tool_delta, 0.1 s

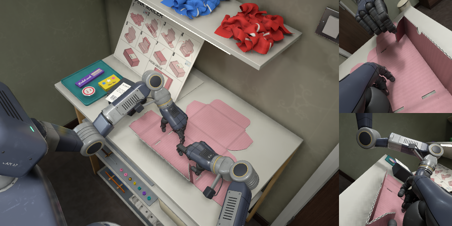R 92 867 531, -32 90 31, -65 -44 62, 30, tips 15 16 107, 16 78 108, 6 43 74, -10 40 66, -22 39 60. L 51 908 669, 1 100 1, -76 0 65, 49, tips 16 -3 124, 15 -92 125, 6 -43 74, -10 -40 65, -21 -40 58. Base. Camera 925, 3 76 65, 100 -4 0

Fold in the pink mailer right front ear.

R514508509505501498499t500500500i500500500m500500500r500500500l500500501 L502503519500502500499t499500500i500502501m500500500r500500500l500500499 B500500500
